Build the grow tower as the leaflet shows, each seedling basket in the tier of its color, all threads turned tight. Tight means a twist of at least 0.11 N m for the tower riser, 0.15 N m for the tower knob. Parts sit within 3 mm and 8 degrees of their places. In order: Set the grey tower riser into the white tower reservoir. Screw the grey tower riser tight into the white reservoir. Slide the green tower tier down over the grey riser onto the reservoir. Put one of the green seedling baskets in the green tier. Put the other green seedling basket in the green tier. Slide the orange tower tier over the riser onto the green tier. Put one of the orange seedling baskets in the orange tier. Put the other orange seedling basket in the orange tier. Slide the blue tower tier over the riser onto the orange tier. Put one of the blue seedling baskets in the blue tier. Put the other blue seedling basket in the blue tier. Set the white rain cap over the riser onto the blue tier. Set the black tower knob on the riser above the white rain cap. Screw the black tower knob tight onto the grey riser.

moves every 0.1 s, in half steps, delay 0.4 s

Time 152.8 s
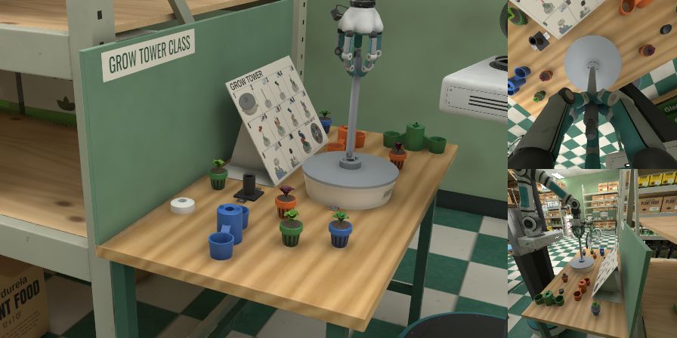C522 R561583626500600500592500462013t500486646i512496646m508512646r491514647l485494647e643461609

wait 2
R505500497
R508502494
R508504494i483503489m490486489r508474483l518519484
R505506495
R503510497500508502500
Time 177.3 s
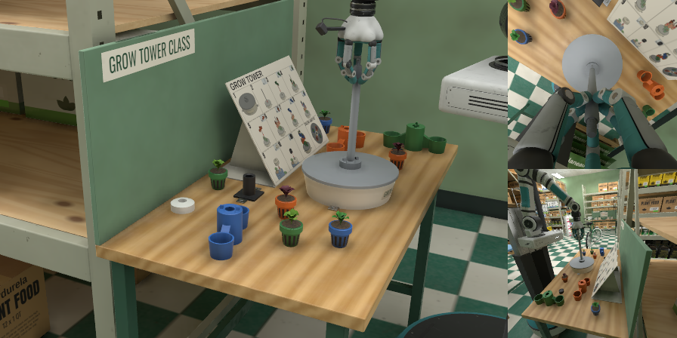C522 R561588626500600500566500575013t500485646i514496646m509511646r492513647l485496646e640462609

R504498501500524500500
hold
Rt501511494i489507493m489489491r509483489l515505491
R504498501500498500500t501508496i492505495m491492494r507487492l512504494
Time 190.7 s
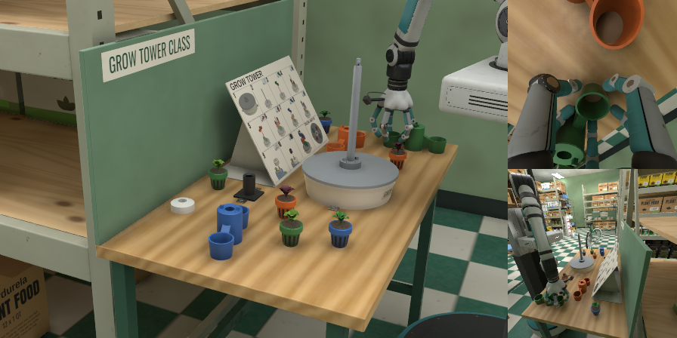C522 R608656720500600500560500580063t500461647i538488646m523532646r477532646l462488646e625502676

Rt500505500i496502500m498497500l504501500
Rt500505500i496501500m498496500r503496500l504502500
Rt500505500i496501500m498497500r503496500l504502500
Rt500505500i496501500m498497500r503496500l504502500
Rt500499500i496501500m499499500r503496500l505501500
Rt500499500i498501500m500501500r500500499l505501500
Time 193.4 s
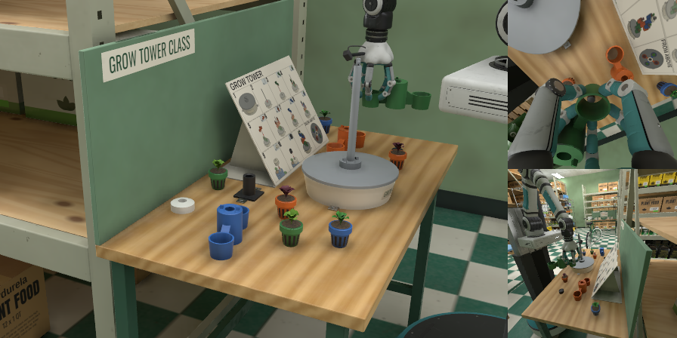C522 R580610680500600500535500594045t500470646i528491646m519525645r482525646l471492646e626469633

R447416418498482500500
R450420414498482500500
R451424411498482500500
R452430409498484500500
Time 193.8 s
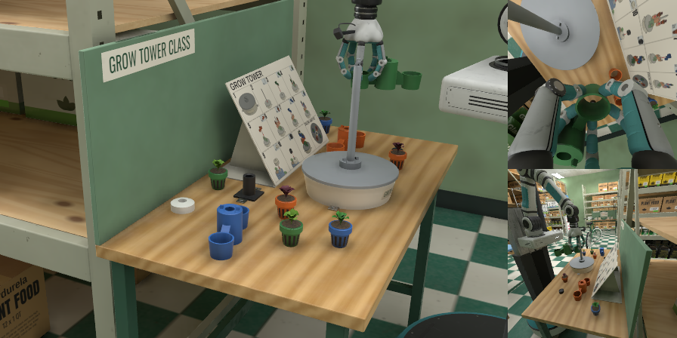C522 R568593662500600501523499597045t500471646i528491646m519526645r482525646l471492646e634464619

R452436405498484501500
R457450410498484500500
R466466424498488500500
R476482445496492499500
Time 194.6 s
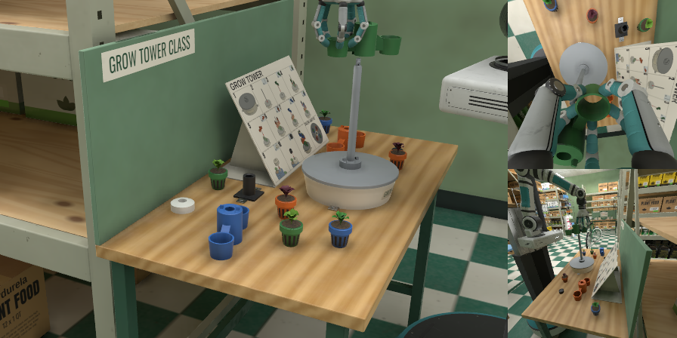C522 R548566625500600501499499600045t500471646i528491646m518526645r482525646l471492646e640462609

Ri469510481m478474481l533508480
hold
hold
hold
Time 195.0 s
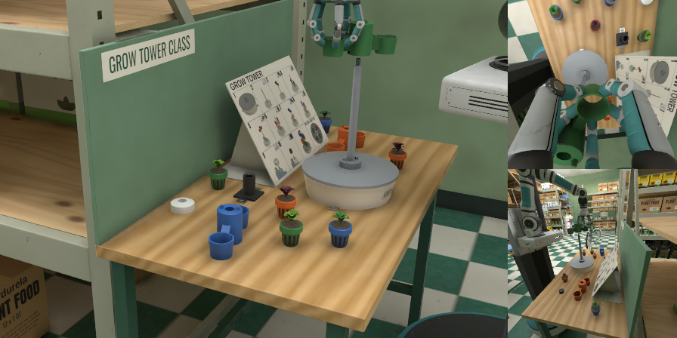C522 R545565619500600500496500600045t500471646i528491646m518526645r482525646l471492646e638462608

hold
R505496503
hold
R503498503
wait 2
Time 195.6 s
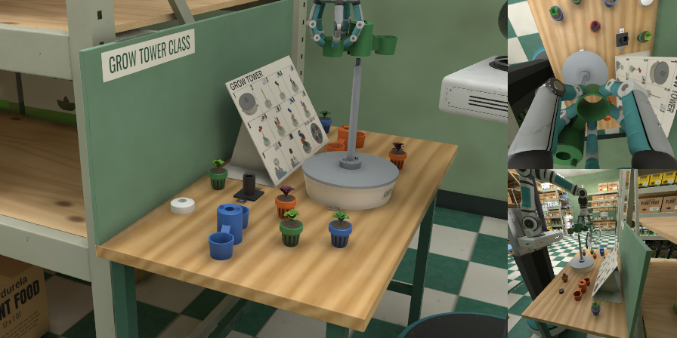C522 R545565619500600500496500600045t500471646i528491645m518526646r481525646l472491646e638462608

R504510501500496500500
R504522501500494500500
R503528503
R501528502
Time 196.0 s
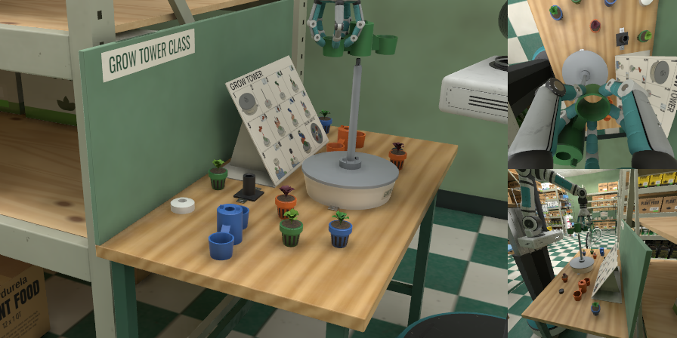C522 R545565619500600500496500600045t500471646i528491645m518526646r481525646l472491646e639462608

R502530500
R502532500
R504546501
R504564501t499525487i469509482m478474481r524472479
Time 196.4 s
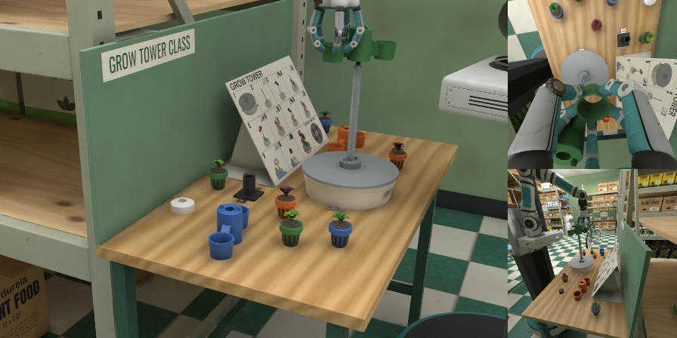C522 R545568619500600500494500600045t500471646i528491645m518526645r481525646l472491646e637462609

R502580500
R502586500
R504588501
R504588501
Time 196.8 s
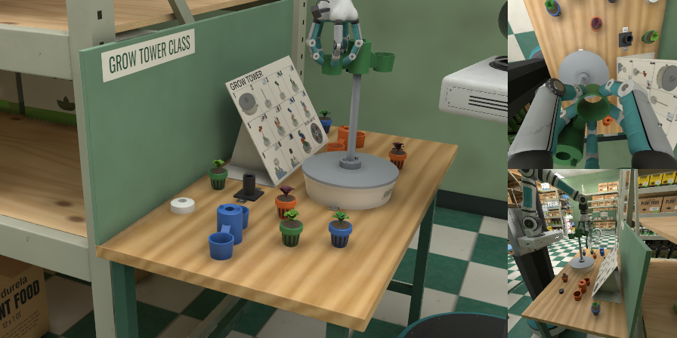C522 R545576619500600500494500600045t500470646i528491645m518526645r481525646l472491646e633463609

R504588501
R504588501t499525487r524472478l532509481
R504588501
R504586501
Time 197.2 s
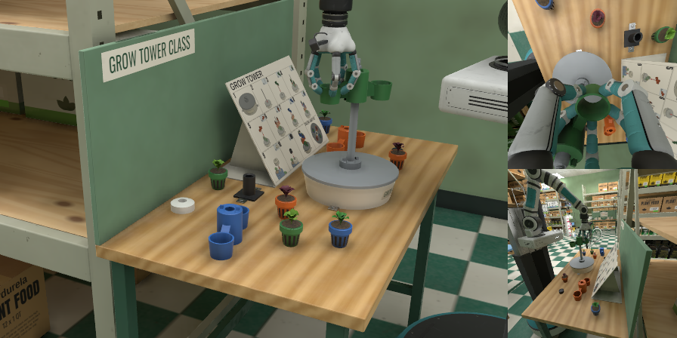C522 R545594619500600500494500600045t500470646i528491646m518526646r481525646l472491646e622467611

R504578501
R502568500
R502548500
R504528501
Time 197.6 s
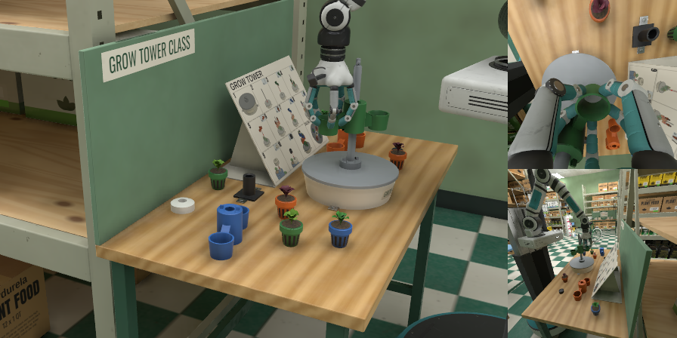C522 R545616619500600500494500600045t500470646i528491646m518526645r481525646l472491646e608473612

R503512503
R503504503
R502500500
hold
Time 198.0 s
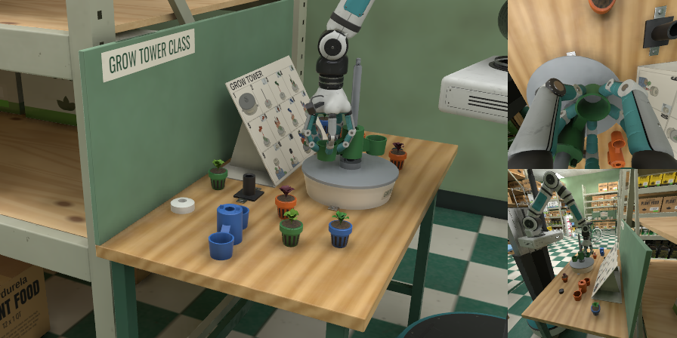C522 R545631619501600500494500600045t500470646i528491646m518526645r481525646l472491646e597481613

hold
Rt499519491i476507488m483480487r519478485l525508487
Rt500507498i491502497m494493497r507492497l509503497
R502496500t500499500i500500501m500500501r500500501l500500501
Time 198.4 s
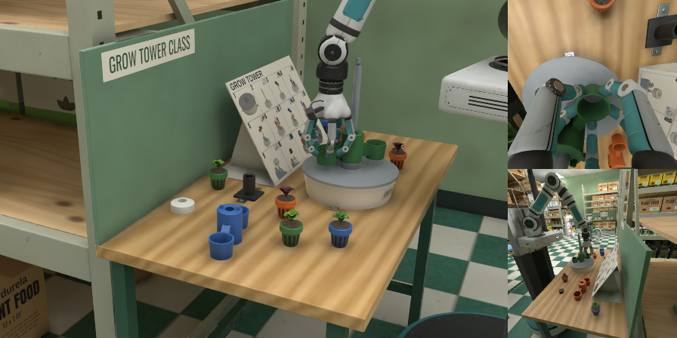C522 R545633619500600500494500600045t500470646i528491646m518526646r481525646l472491646e596482614

Ri501500500m500501500r500501500l499500500
Rt500500499m500500499r500500499l500500499
Rt500500499i500500499m500500499r500500499l500500499
Rt500498499i502499499m501502499r499502499l498499499
R504494501t500494500i506498500m504505500r497505500l494498500
R504476501t500493500i506498500r497506500l494498500
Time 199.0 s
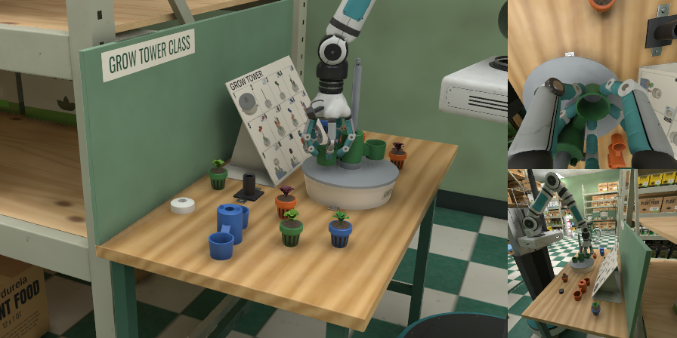C522 R545633619500600500494500600049t500468647i530491647m519527647r480526647l470491647e596482614

R500460500t500496501r498503501
R486456499500502500500m501500500
R464464494500504500500
R429476489500508500500m500499501
R399488485500512500500
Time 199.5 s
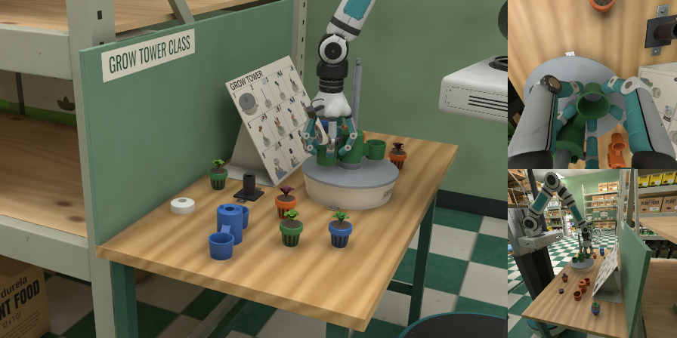C522 R545632619500600500494500600057t500464646i534489646m522531646r478529646l466489646e597481613

R383500483500514500500
R378510484500514500500
R378518486500514502500
R380522486500512502500
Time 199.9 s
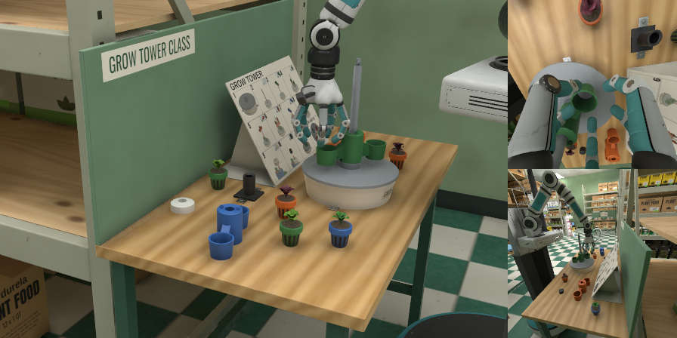C522 R537624618500600500497500600062t500461647i537488646m523532646r477531647l463488646e598480612

R383524489500510502500
R386524494500508502500
R398526515
R415528538499498504500
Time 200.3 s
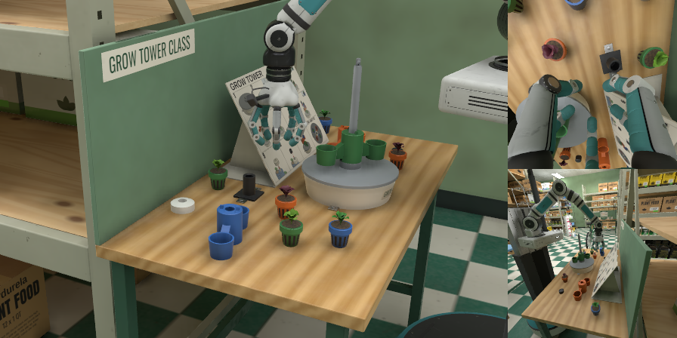C522 R514625615501600500506500600061t500461647i537488646m523532647r477531647l463488646e585493611

R442528554499494504500
R466522560500494502500
R485516548500496502500
R496510534501496502500
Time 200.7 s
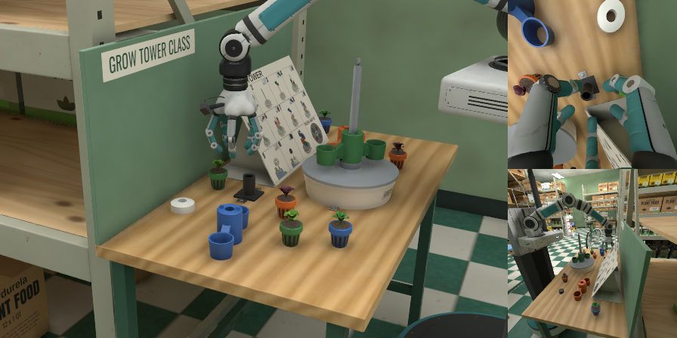C522 R486632614501600500513500599061t500461647i537488646m523531647r477531647l463488646e572514611

R502504519
hold
R501498502
hold
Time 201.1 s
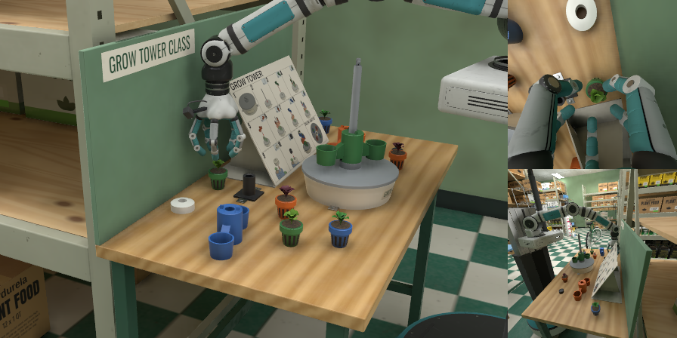C522 R476637626501600499510501600061t500461647i537488646m523531647r477531647l463488646e567528616

hold
hold
R504514499t500502500i498500501m498498500r502499500l502500501
R504534499t500504499i496501499m496496498r504496498l504501499
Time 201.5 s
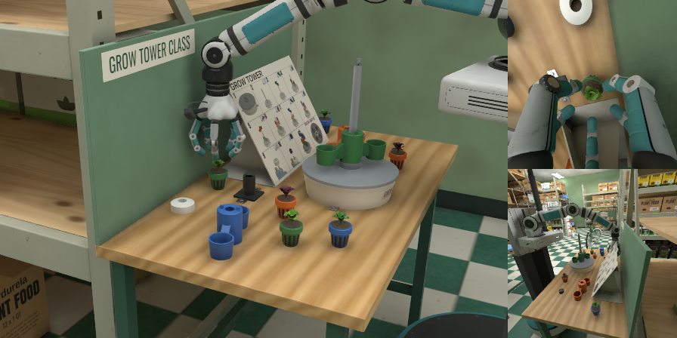C522 R476638628500600500508500600061t500461647i537488646m523531647r477531647l463488646e567529617

R504548499t500501500i500500501m499499500r501499500l501500500
R502550500i499500500l501500500
R502540500
R504526501
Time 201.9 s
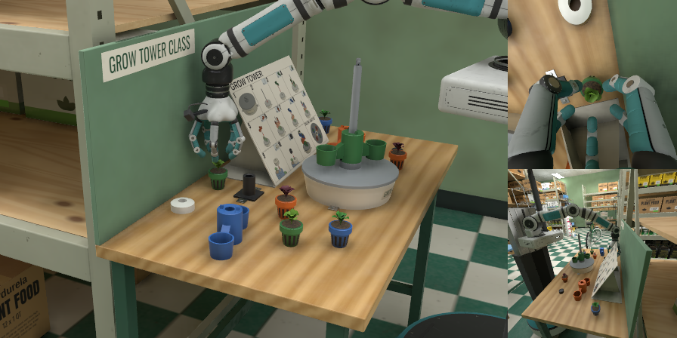C522 R476639628500600500509500600061t500462647i537488646m523531647r477531647l463488646e567530617

R502512500
R504506501
hold
hold
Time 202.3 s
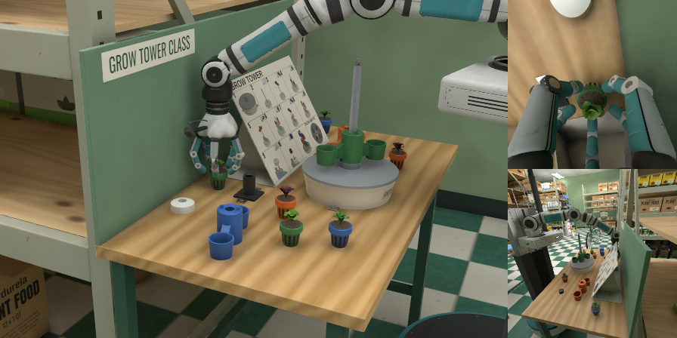C522 R476650628500600500509500600057t500463647i535488647m522530647r478530647l465489646e566538617

hold
hold
hold
R502496499
hold
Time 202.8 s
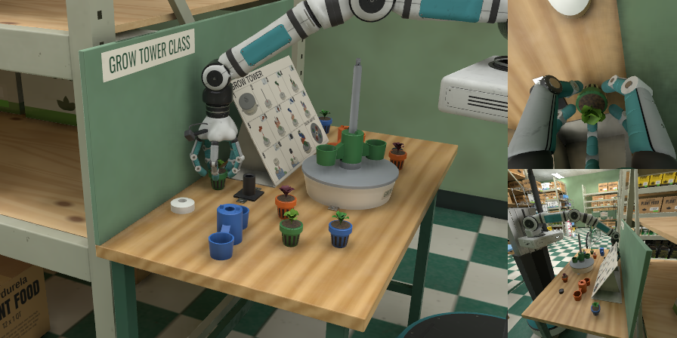C522 R476652628500600500508500600057t500463647i535488647m522530647r478530647l465489646e566540617

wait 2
Rt500504500i497501500m498497500r502497500l503501500
Rt500505500i495502500m497496500r503496500l504502500
Rt500505500m497495500r503496500l505502500
Rt500505500i495502500m497495500r503495500l505501500
Rt500505500i495501500m497495500r503495500l505501500
Rt500501500i499500500m499499500r501499500l501500500
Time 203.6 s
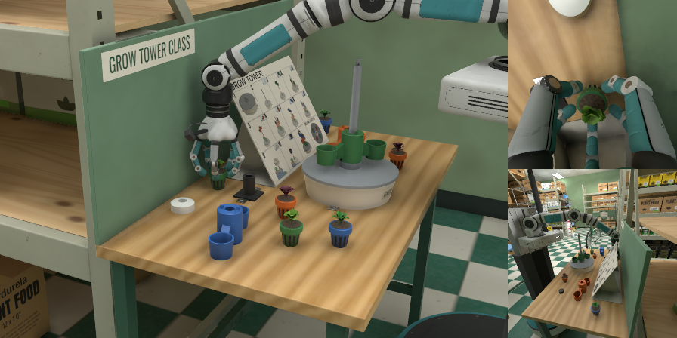C522 R476652628500600500508500600056t500464647i534489646m521530647r479529647l466489647e566539617

Rt500507497i491503496m494492496r506492496l509503496
Rt500513494i483506492m489485491r511484491l518506492
Rt500518491i478507488m485480487r515480487l523508488
Rt500517492i479507489m486481488r514480488
R503488497
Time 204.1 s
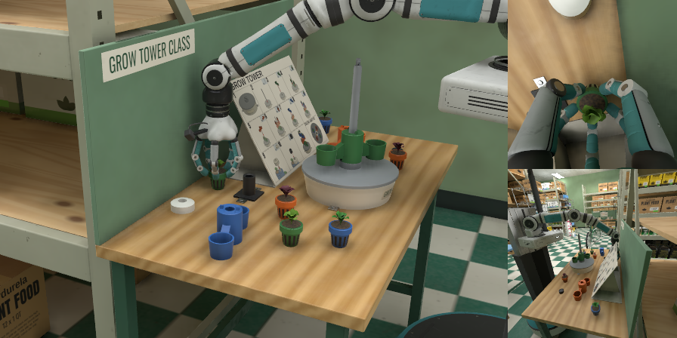C522 R476652628500600500508500600047t500468648i530490647m519525648r481526648l469490647e566539617

R504476491
R508466473500502500500
R514462448500506500500
R524450440500506500500
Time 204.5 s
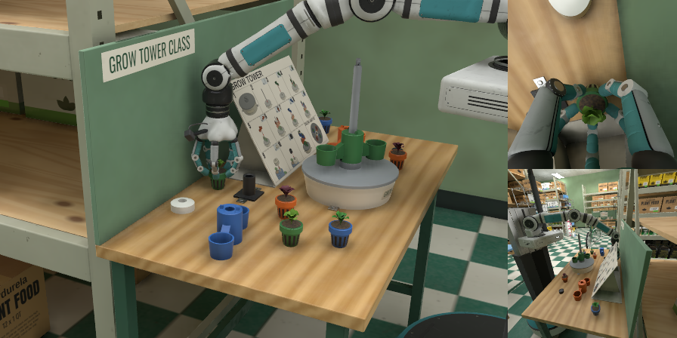C522 R476652628500600500509500600044t500470646i528491646m518524646r482525646l471490646e565539617

R542432454
R565424476498498500500
R588426492498494500500
R604434502500492500500
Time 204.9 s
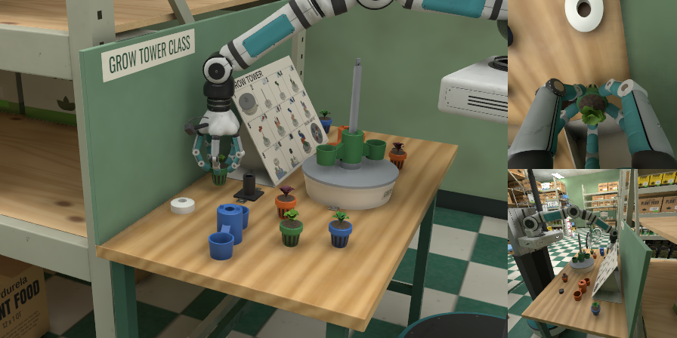C522 R478645620500600500511500599044t500470646i528491646m518524646r482525646l471490646e566532614

R613442508500490500500
R621450510500490498500
R623456510500490498500
R622460512499490498500
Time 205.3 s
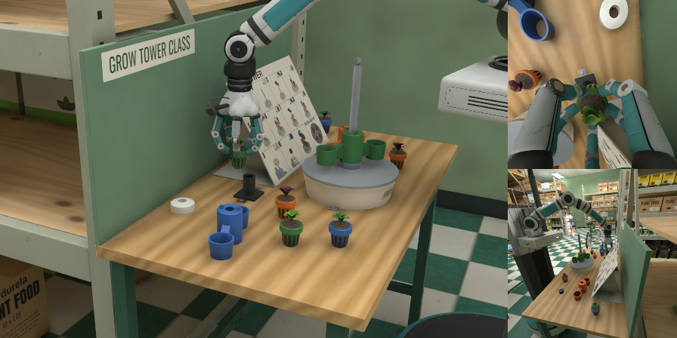C522 R493630615499600500509500600044t500470646i528491646m518524646r482525646l471490646e574509611

R622468512499492498500
R615478510500494498500
R595490508500496498500
R568498506500496498500
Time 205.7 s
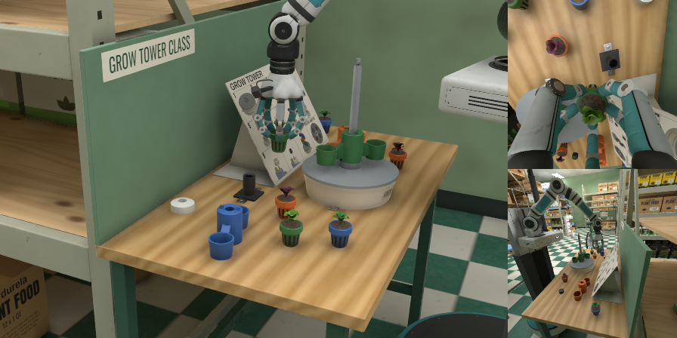C522 R518620617499600500501500600044t500470646i528491646m518524646r482525646l471490646e590488611

R546502505
R528502504500498498500i480507490r512480488
R516500504
hold
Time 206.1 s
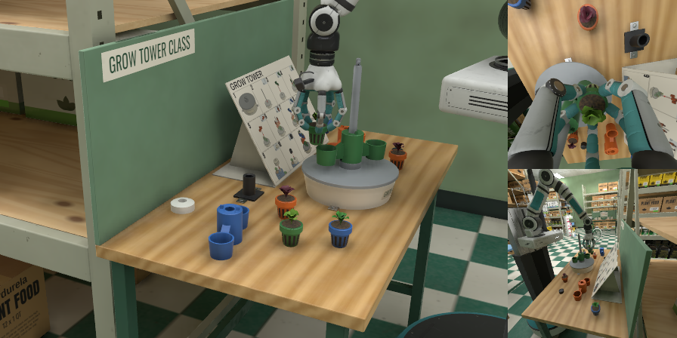C522 R540616618499600500497500600044t500470646i528491646m518524646r482525646l471490646e604475612

hold
hold
R504512501
R503526503
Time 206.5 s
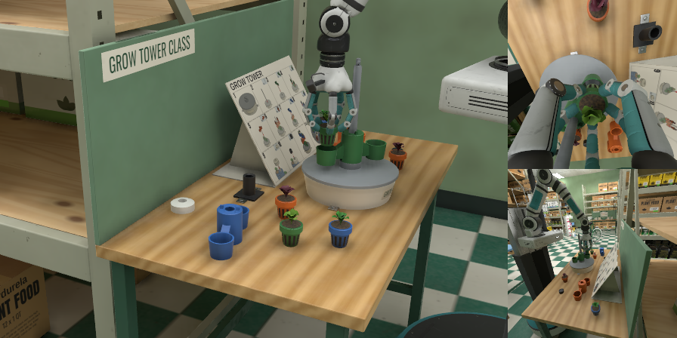C522 R545617619500600500496500600044t500470646i528491646m518524646r482525646l471490646e607474612

R501536502
R501540502
R504534501
R502524500
R502512500i480506490m486482489l521509489
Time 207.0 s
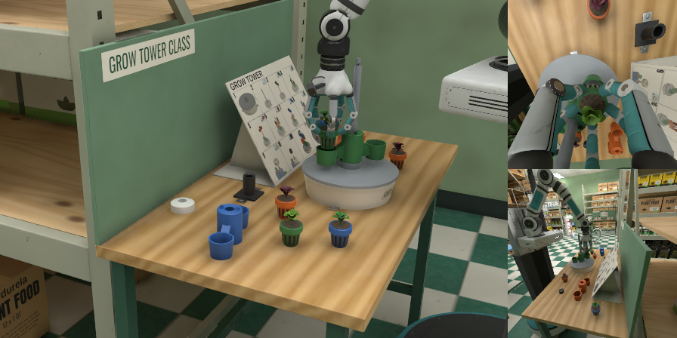C522 R545620619500600500496500600044t500470646i528491646m518524646r482525646l471490646e605475612

R502504500
hold
hold
hold
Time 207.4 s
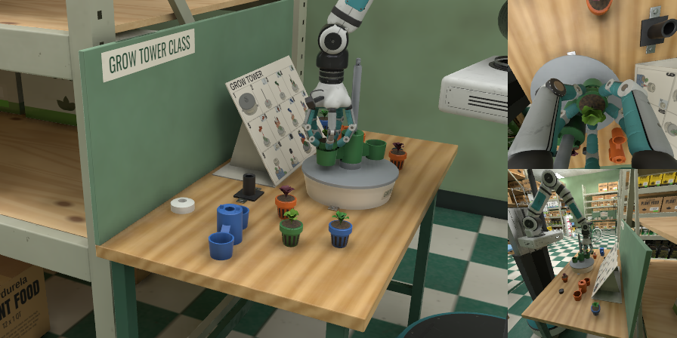C522 R545627619501600500496500600044t500470646i528491646m518524646r482525646l471490646e600479613

Rt500508497i490503496m493490496r507489496l511505496
R502496500t500499500i499500500m500499500r500499500l501500500
Ri501500500m500501500r500501500l499500500
hold
Rt500500499i500500499m500500499r500500499l500500499
